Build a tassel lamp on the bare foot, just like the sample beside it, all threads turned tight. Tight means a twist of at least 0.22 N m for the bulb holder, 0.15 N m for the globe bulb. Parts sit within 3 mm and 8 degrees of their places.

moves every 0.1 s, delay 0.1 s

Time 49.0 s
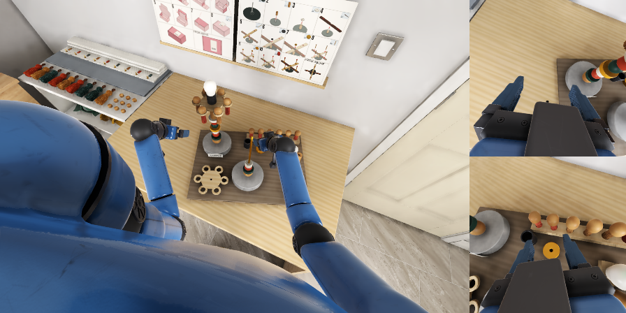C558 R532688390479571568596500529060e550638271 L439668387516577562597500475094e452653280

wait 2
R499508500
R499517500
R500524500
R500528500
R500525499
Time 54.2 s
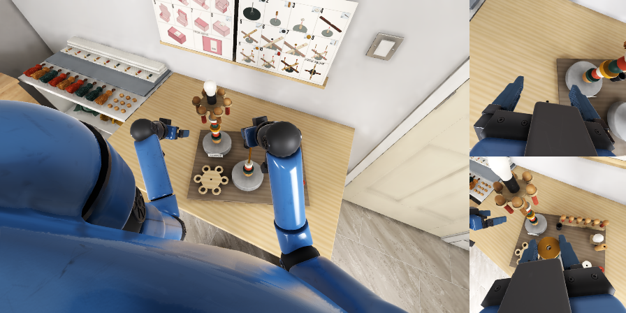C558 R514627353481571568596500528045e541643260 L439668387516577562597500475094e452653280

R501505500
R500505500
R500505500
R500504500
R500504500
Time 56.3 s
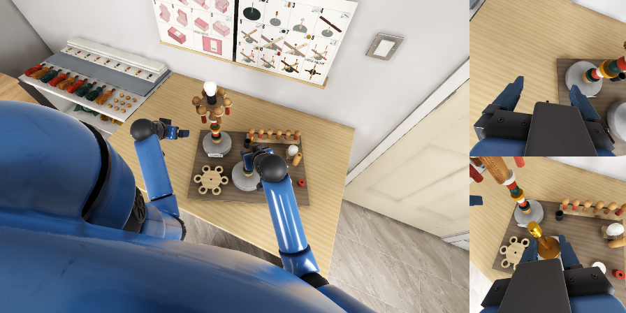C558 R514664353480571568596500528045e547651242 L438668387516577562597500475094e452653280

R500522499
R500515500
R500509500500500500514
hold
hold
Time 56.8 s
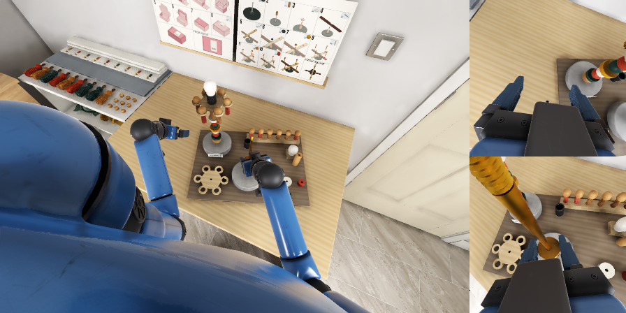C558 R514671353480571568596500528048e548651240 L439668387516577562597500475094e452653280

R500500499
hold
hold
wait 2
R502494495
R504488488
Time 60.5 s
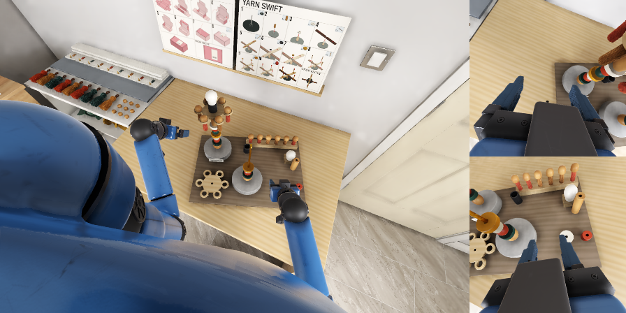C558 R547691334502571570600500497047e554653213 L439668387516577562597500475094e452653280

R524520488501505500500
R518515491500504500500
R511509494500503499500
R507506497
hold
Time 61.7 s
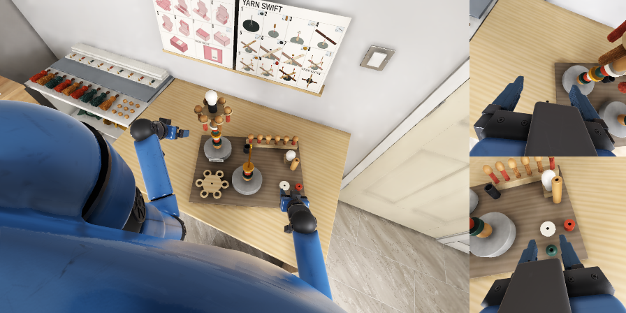C558 R556702329507571571600500490047e554653208 L439668387516577562597500475094e452653280

R500528500
R500524499
R500518499
R500510500
hold
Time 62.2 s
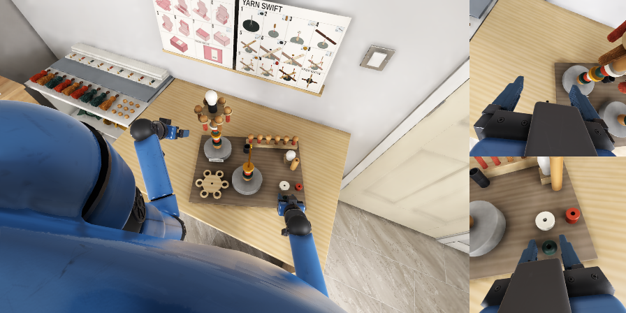C558 R556714329507570571600500490047e554653210 L439668387516577562597500475094e452653280

hold
R500499499500500500460
R500499499500500500460
R500500500500500500460
hold
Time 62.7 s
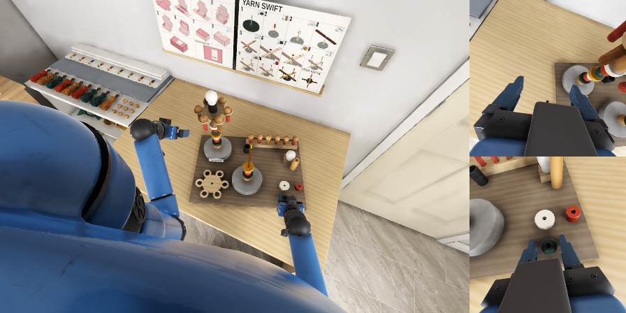C558 R556714329507570571600500490046e554653210 L439668387516577562597500475094e452653280

hold
R500499500500500500468
hold
hold
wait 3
R500490500
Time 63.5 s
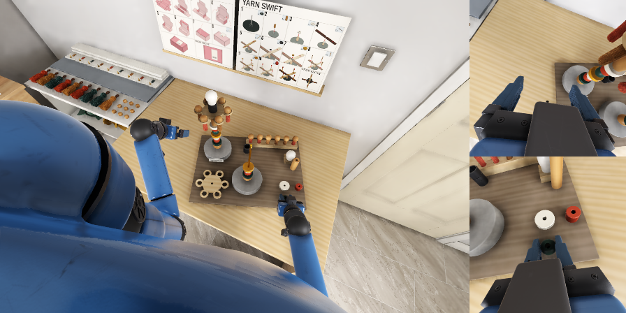C558 R556713329507570571600500490031e554653210 L439668387516577562597500475094e452653280

R499478501
R493465505499498500500
R486457509499496500500
R482453513500494500500
R480452516500493500500
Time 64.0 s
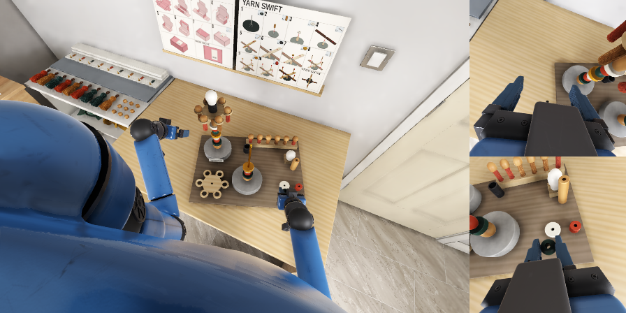C558 R550692334502571571600500497031e554653212 L439668387516577562597500475094e452653280

R478452517500493501500
R478452516500493501500
R479453515500493500500
R479453515500493500500
R478452515500493500500
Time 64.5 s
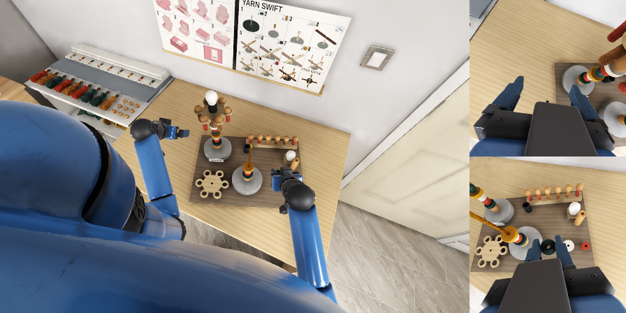C558 R540668342494571570600500509031e553653226 L439668387516577562597500475094e452653280

R477453515500493500500
R474454513500492500500
R472455511500492500500
R470456510500492500500
R469459510500492501500
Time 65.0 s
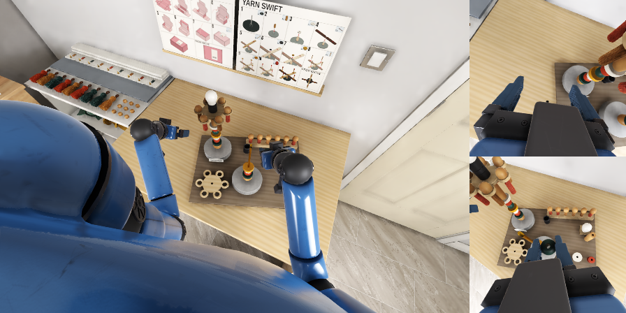C558 R523641349483571568597500524031e548650246 L439668387516577562597500475094e452653280

R470473511500495501500
R474489511500497500500
R483501508
R493506503
hold
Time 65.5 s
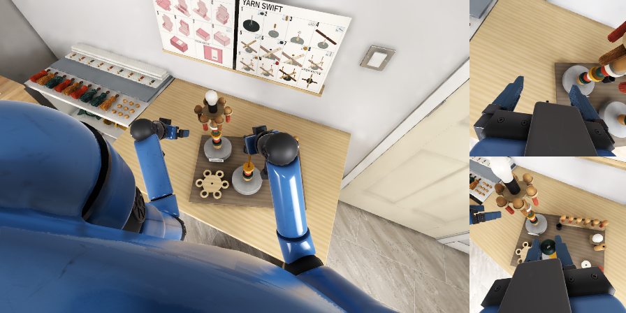C558 R514638353480571567596500528031e544646254 L439668387516577562597500475094e452652280

hold
hold
R500500500
hold
hold
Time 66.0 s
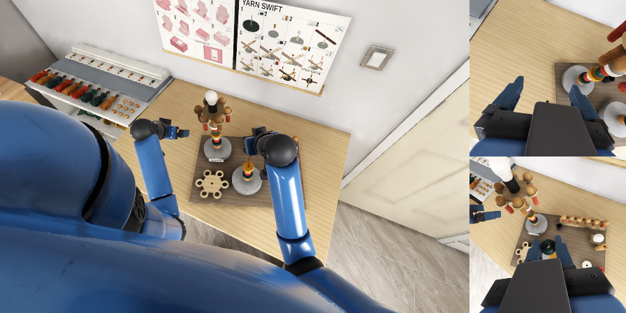C558 R514638353480571568596500528031e544646254 L439668387516577562597500475094e452653280

hold
R500500500
R500502500
R500504500
R500505500
R500505500
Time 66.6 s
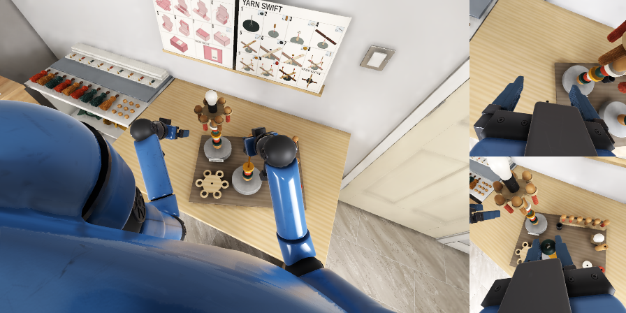C558 R514639353480571568596500528031e544647253 L439668387516577562597500475094e452653280

R500505499
R501505499
R500506499
R500507500
hold
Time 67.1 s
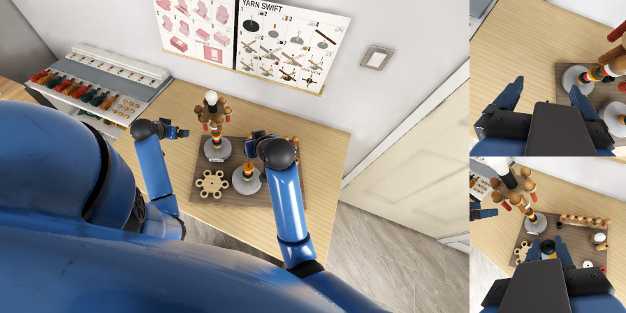C558 R514642353480571568596500528031e544648251 L439668387516577562597500475094e452653280

hold
hold
R500509500
R500521500
R500534500
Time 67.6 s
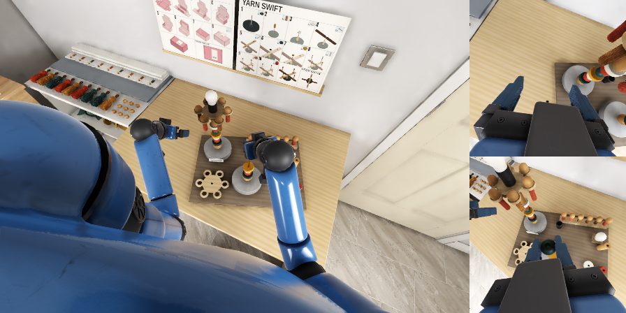C558 R514648353480571568596500528031e545648249 L439668387516577562597500475094e452653280

R500543500
R500546500
R500546500
R500541500
R500534499
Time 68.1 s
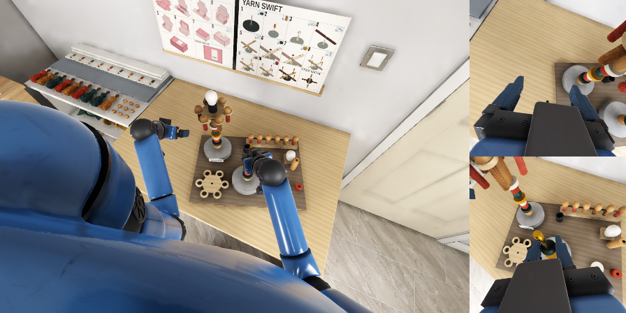C558 R514672353480571568596500528031e548651240 L439668387516577562597500475094e452653280

R500524499
R500516500500500500514
R500507500
hold
hold
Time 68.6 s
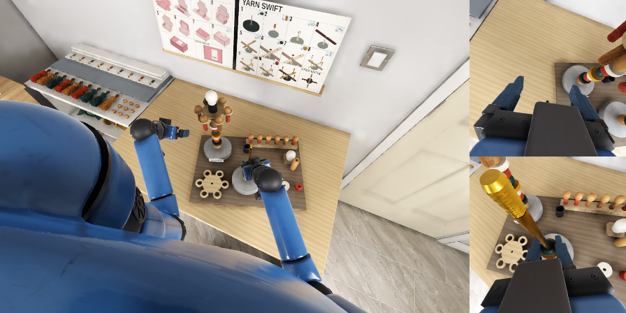C558 R514678353480571568596500528031e548652238 L439668387516577562597500475094e452653280

hold
hold
hold
hold
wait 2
R502493493
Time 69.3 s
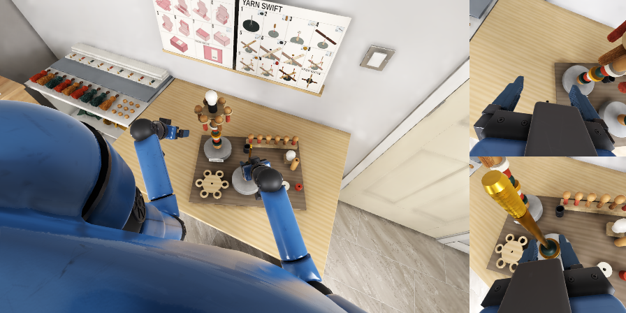C558 R514678353480571568596500528045e548652238 L439668387516577562597500475094e452653280

R506487487
R519490485499502500500
R533497486498504500500
R543507490498505499500
R548515495498506499500
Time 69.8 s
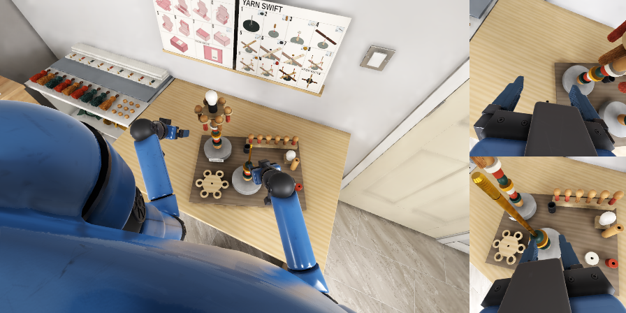C558 R530677346484573567597500523045e552653231 L439668387516577562597500475094e452653280

R549520497499508499500
R548522498500509499500
R547524498501510500500
R547524498501512500500
R547525497501512500500
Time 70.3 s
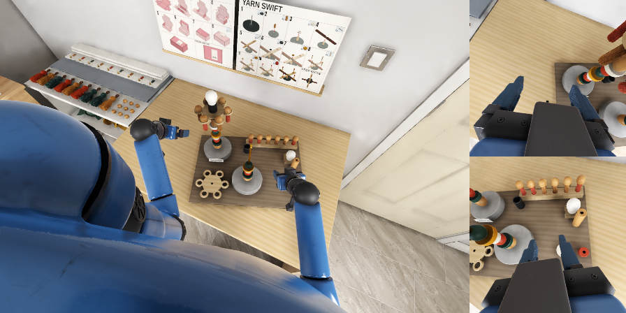C558 R553688345495573569600500506045e554653225 L439668387516577562597500475094e452653280

R545524498502511500500
R538520498502510499500
R529516498501508499500
R519510498501505500500
R511505499501503500500
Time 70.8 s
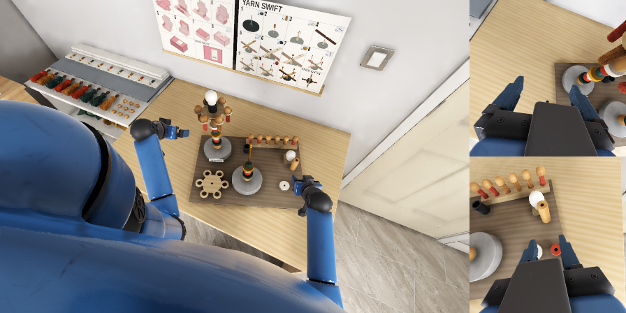C558 R572698344506571571600500491045e554654223 L438668387516577562597500475094e452653280

R505503499
hold
hold
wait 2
R500508500
R500517500
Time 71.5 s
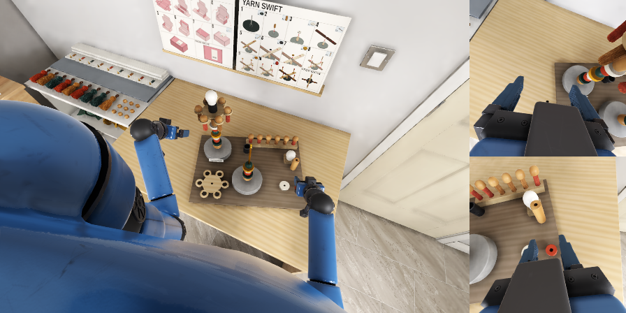C558 R573699343507570571599500490045e554654223 L439668387516577562597500475094e452653280

R500524500
R500527500
R500525500
R500518500
R500509500
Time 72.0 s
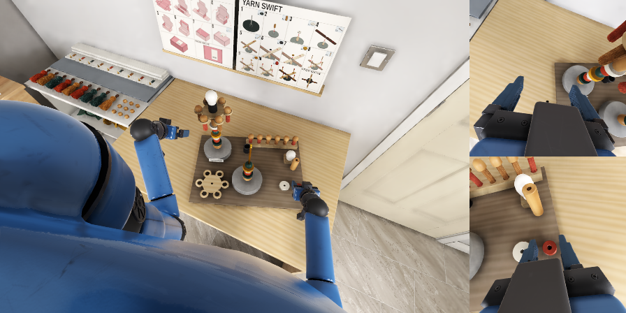C558 R573712343507570571599500490045e555653225 L439668387516577562597500475094e452653280

hold
hold
R500500500500500500460
R500500500499500500460
R500499500500500500460
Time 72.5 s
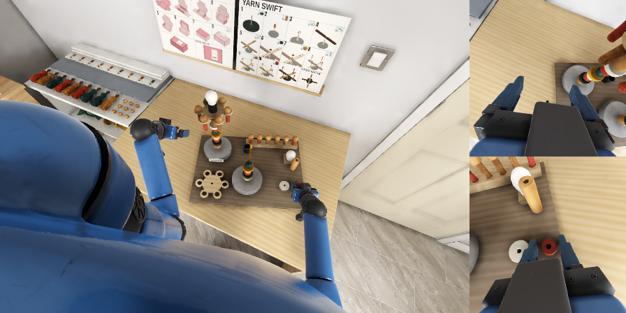C558 R573714344507571570599500490042e555653226 L439668387516577562597500475094e452653280

R500499500500500500460
R500500499500500500471
hold
hold
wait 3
R500491500
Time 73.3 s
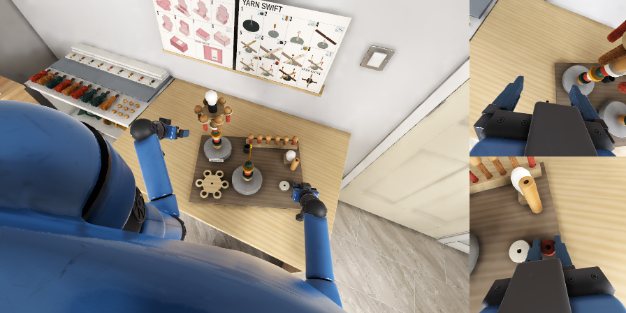C558 R573713343507571571599500490029e555653226 L439668387516577562597500475094e452653280

R498480500
R490468502500498500500
R481461503500496500500
R474458504500494500500
R470459505500493500500
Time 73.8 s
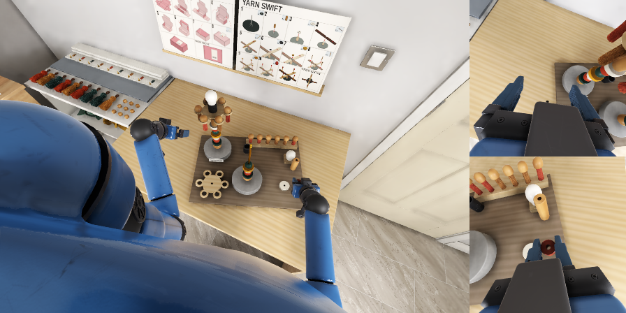C558 R568699344505571571600500493029e554654224 L439668387516577562597500475094e452653280

R468459506500493500500
R468459505500494500500 L500500500
R469458505500494500500
R469458505500493500500
R469459505500493501500
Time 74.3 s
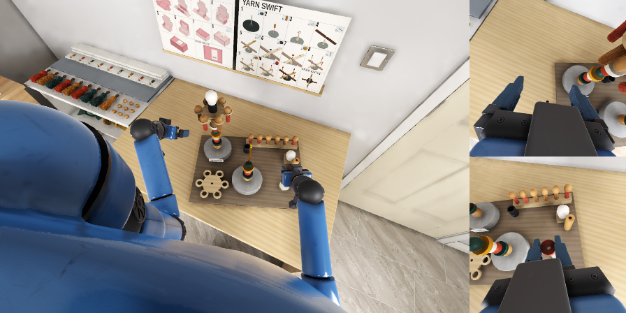C558 R549673347496571571600499507029e553653229 L438668387516577562597500475094e452653280

R469459505500493501500
R468458505500493500500
R468459505500493500500
R469459505500493500500
R469459505500493500500
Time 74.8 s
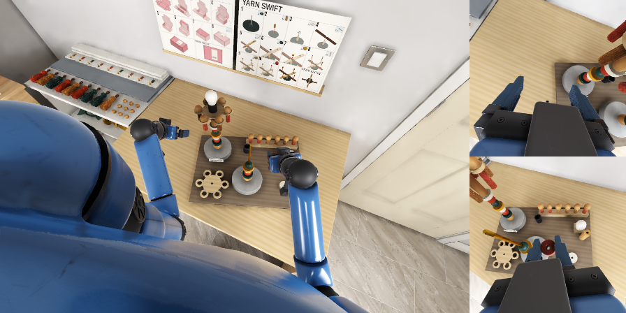C558 R533653350487571570598500518029e550651242 L438668387516577562597500475094e452653280

R469459505500494500500
R469462505500494500500
R471476504500496500500
R474492504500498501500
R484503503500499501500
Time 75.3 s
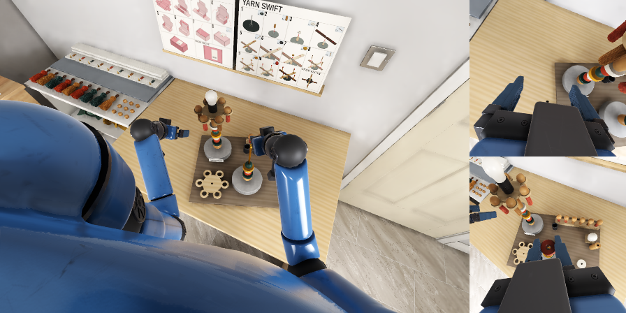C558 R517636352481571568596500528029e544646254 L439668387516577562597500475094e452653280

R493506501
R499505499
hold
hold
hold
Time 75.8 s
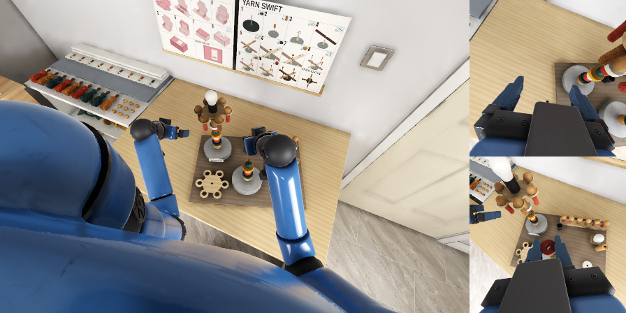C558 R514638353480571568596500528029e543647254 L438668387516577562597500475094e452653280

hold
R500500500
R501502501
R502505500
R501505500
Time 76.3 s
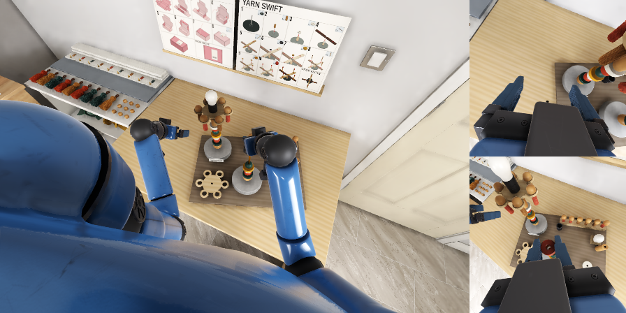C558 R514639353480571568596500528029e544647253 L438668387516577562597500475094e452653280

R500505500
R500505500
R500505499
R500505499
R500504500
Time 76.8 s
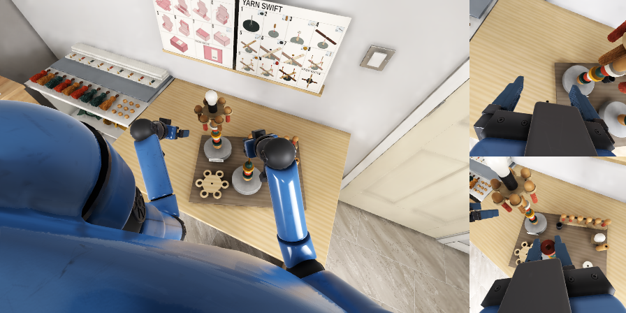C558 R514642353480571568596500528029e544647252 L439668387516577562597500475094e452653280

hold
hold
hold
R500507500
R500516500
R500527499
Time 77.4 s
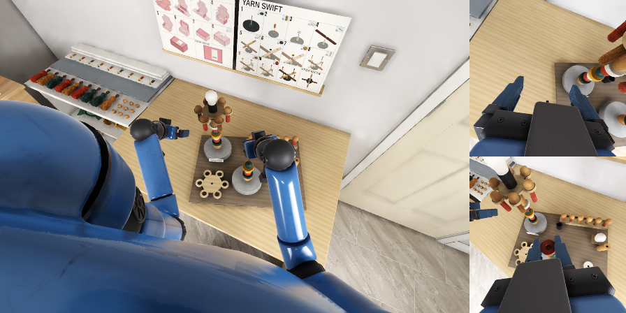C558 R514645353480571568596500528029e545648250 L439668387516577562597500475094e452653280

R500536500
R500539500
R500539500
R500533500
R501525500
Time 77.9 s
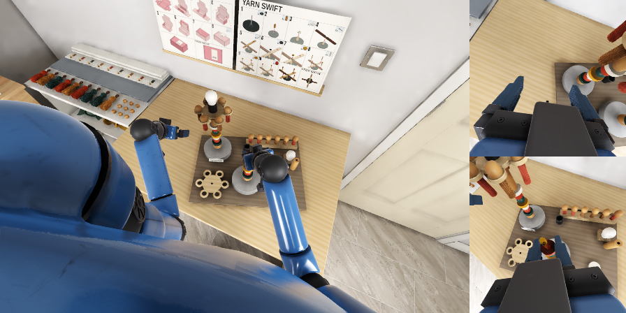C558 R514665353480571568596500528029e547651241 L438668387516577562597500475094e452653280

R500518500
R500512499500500500514
R500506499
hold
R500500500
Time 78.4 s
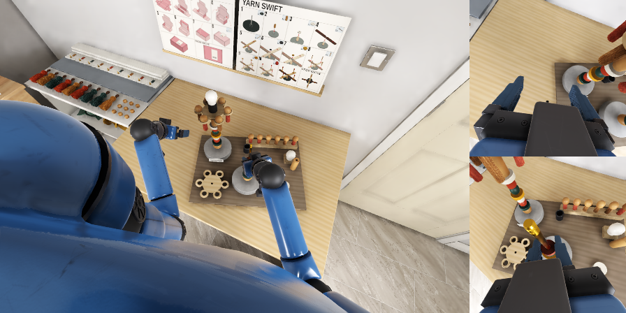C558 R514671353480571568596500528031e548651239 L438668387516577562597500475094e452653280

hold
hold
hold
hold
R502494494
R505488488500500500518
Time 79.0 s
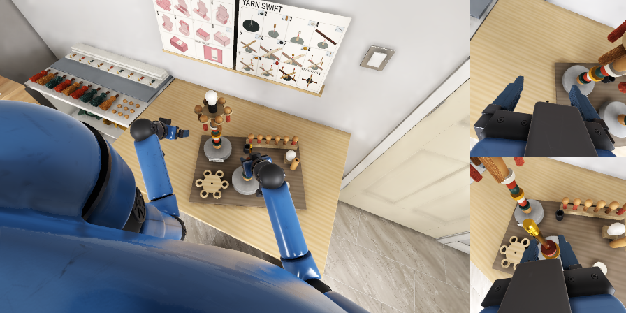C558 R514670352480571568596500528043e548651239 L439668387516577562597500475094e452653280

R515489482500501500500
R526495478500503500500
R535505479501505500500
R540515483501506500500
R541522489500508500500
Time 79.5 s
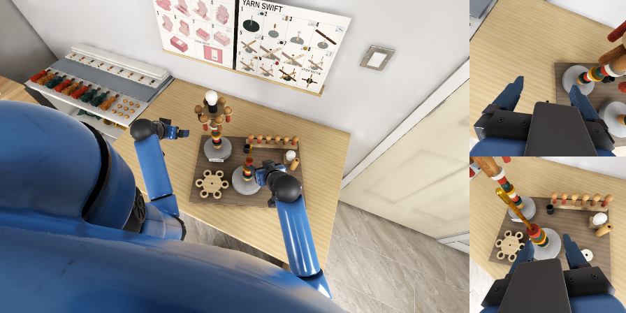C558 R529670342484570569597500522061e552653226 L438668387516577562597500475094e452653280

R540527494500509500500
R537531500500511499500
R534534506500512499500
R531535509500512500500
R529535510500511500500
